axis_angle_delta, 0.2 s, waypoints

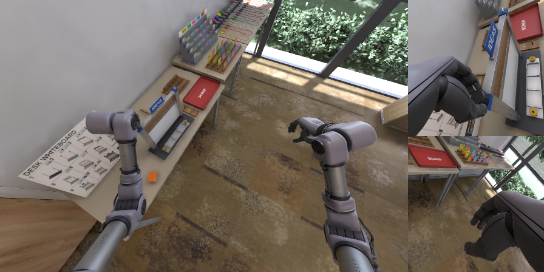R 500 -400 347, 0 0 -100, 100 0 0, 33, tips 15 23 124, 23 70 125, 5 71 125, -11 40 66, -27 37 59. L 563 326 318, 0 1 -100, -99 -15 0, 27, tips 15 -26 124, 22 -68 125, 5 -67 125, -11 -40 59, -27 -38 55. Base. Head 0 63. Camera 223 0 885, 45 0 -89, 0 -100 0

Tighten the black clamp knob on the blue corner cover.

right position: 0.0 0.0 0.0; rotation: -0.92 -0.35 -0.16 0.1; gripper: 3.3; thumb: 0.0 -0.1 0.0; index: 0.0 0.0 0.0; middle: 0.0 0.0 0.0; ring: 0.0 0.0 0.0; little: 0.0 0.1 0.0
left position: 0.1 0.0 0.0; rotation: -0.02 0.00 -1.00 27.5; gripper: 1.2; thumb: 0.1 -1.4 -0.4; index: 0.0 0.6 -0.1; middle: 0.0 0.7 -0.2; ring: 0.0 -0.1 -0.2; little: 0.0 -0.1 -0.2
base: 0.0 0.0 0.0
